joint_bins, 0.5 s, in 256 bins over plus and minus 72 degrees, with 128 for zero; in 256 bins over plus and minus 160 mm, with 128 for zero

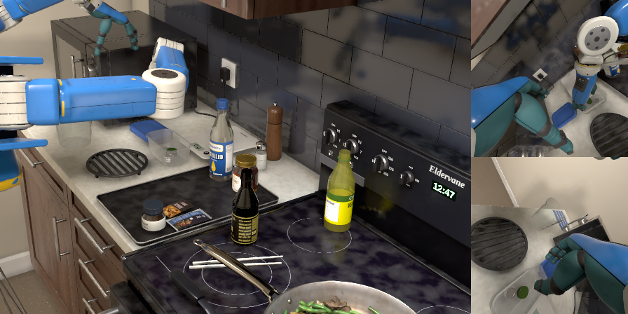R joints 80 30 -70 76 103 -58 -52, 591 91 156, 21 0 -98, -24 97 -5, 49, tips 15 15 125, 21 79 125, 4 79 125. L joints 70 66 -37 122 69 -98 64, 529 169 333, 0 0 -100, -100 0 0, 96, tips 15 12 123, 21 -106 124, 4 -106 125. Torso joints 710. Camera -281 -1404 855, 56 70 -44, 79 -61 3

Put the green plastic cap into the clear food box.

done
